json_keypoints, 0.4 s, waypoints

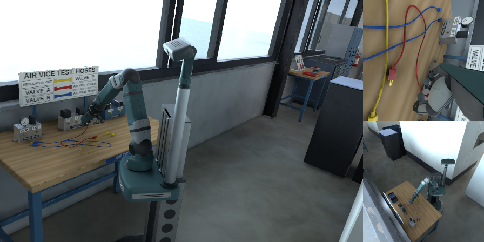R 289 -501 69, -33 -62 -71, 94 -16 -29, 15, tips 17 26 106, 17 68 107, 6 43 74. Base. Camera 319 1305 861, -30 -88 -36, -95 27 15
{"arm": {"points": [328.0, -427.3, 154.8, 272.3, -498.7, 74.1, 305.1, -504.3, 63.9], "thumb": [17.0, 26.0, 106.2], "index": [17.2, 68.0, 107.4], "middle": [6.4, 43.5, 74.1]}, "base": [0.0, 0.0, 0.000]}

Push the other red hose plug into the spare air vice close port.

{"arm": {"points": [312.2, -402.7, 144.1, 261.5, -461.0, 50.7, 293.8, -473.4, 47.3], "thumb": [17.9, 26.0, 106.0], "index": [17.3, 68.5, 107.5], "middle": [6.4, 43.8, 73.8]}, "base": [0.2, 0.0, 0.001]}
